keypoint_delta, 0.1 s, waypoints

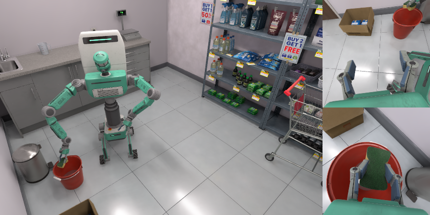R -988 1608 1361, -16 77 -62, -97 0 24, 39. L -397 1390 1547, -46 67 -58, -79 0 62, 102. Base. Camera 1955, 0 57 82, 100 0 0

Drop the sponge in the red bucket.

R509566500500502505508502500 L500501501499498498500498498 B500500500
